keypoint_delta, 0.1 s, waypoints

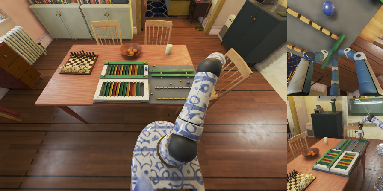R 491 695 536, 0 100 0, 100 0 -1, 22, tips 0 -19 147, 16 9 146, -16 10 146. Base. Head 0 57. Camera 783, 0 84 54, 100 0 0

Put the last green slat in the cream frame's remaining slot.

R500506501496499500505499500i500500500m502500499 B500500500 E501496
